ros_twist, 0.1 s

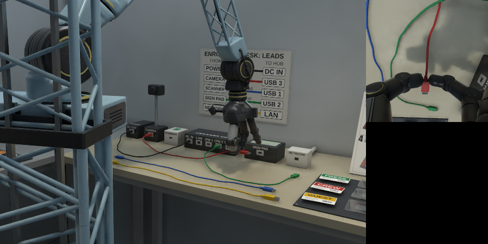R 500 -395 68, 3 -6 -100, 96 -27 4, 8, tips 0 -19 158, 30 126 156, 0 13 160, -30 119 162. Camera -802 -481 419, 96 21 -19, 21 -98 2

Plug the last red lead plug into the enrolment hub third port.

twist: {linear: {x: 0.071, y: 0.057, z: 0.015}, angular: {x: 0.01, y: 0.00, z: 1.12}}
gripper: {position: 0.000}
thumb: {thumb_x: 0.000, thumb_y: 0.000, thumb_z: 0.000}
index: {index_x: 0.000, index_y: 0.000, index_z: 0.000}
middle: {middle_x: 0.000, middle_y: 0.000, middle_z: 0.000}
ring: {ring_x: 0.000, ring_y: 0.000, ring_z: 0.000}
